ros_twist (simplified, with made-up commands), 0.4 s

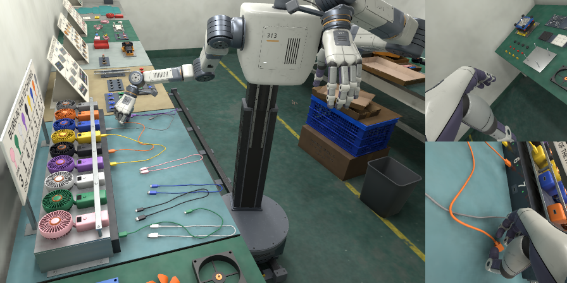R -83 -651 7, -7 -23 -97, 96 -29 0, 9, tips 17 30 107, 18 64 108, 6 43 74, -10 40 66, -21 39 60. L 607 -17 498, 0 0 -100, -100 0 0, 96, tips 15 12 123, 21 -106 124, 4 -106 125, -13 -107 122, -28 -104 102. Base. Camera 1285 -321 791, -84 6 -54, 4 100 5

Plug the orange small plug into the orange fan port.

right_twist: {linear: {x: 0.001, y: -0.002, z: -0.001}, angular: {x: 0.01, y: 0.00, z: 0.00}}
right_gripper: {position: 0.005}
right_thumb: {thumb_x: 0.000, thumb_y: 0.006, thumb_z: -0.006}
right_index: {index_x: 0.001, index_y: -0.014, index_z: -0.006}
right_middle: {middle_x: 0.001, middle_y: -0.002, middle_z: -0.007}
right_ring: {ring_x: 0.000, ring_y: 0.000, ring_z: -0.006}
right_little: {little_x: -0.001, little_y: 0.000, little_z: -0.005}
left_twist: {linear: {x: 0.000, y: 0.000, z: 0.000}, angular: {x: 0.00, y: 0.00, z: 0.00}}
left_gripper: {position: 0.096}
left_thumb: {thumb_x: 0.000, thumb_y: 0.000, thumb_z: 0.000}
left_index: {index_x: 0.000, index_y: 0.000, index_z: 0.000}
left_middle: {middle_x: 0.000, middle_y: 0.000, middle_z: 0.000}
left_ring: {ring_x: 0.000, ring_y: 0.000, ring_z: 0.000}
left_little: {little_x: 0.000, little_y: 0.000, little_z: 0.000}
cmd_vel: {linear: {x: 0.000, y: 0.000}, angular: {z: 0.000}}
